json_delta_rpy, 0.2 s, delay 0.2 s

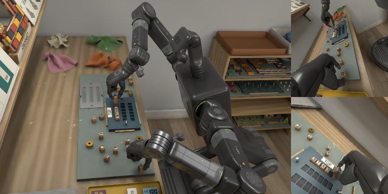R 473 -41 97, 0 0 -100, 100 8 0, 6, tips 16 32 124, 16 60 125, 7 45 63, -10 43 56, -22 42 51. L 410 333 61, 0 0 -100, -37 93 0, 18, tips 15 -23 124, 15 -70 125, 6 -43 74, -10 -40 66, -22 -39 59. Base. Camera 592 1049 894, -19 -79 -58, -98 18 8

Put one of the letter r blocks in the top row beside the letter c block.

{"right": {"position": {"x": 0.6, "y": -0.2, "z": -15.5}, "rotation": {"roll": 0.1, "pitch": -0.1, "yaw": -0.2}, "grip": 0.00}, "left": {"position": {"x": 0.4, "y": -0.4, "z": -0.1}}}
